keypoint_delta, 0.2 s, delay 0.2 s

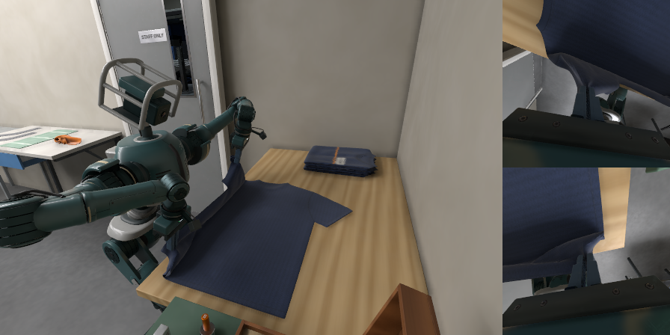R -268 507 614, -24 97 10, -38 0 -93, 5. L -85 415 1028, -25 96 12, -25 5 -97, 3. Base. Camera 1402, -2 40 91, 100 6 0

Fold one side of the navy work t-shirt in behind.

R488500507502501504498501496 L490499506501500504499500496 B511498503
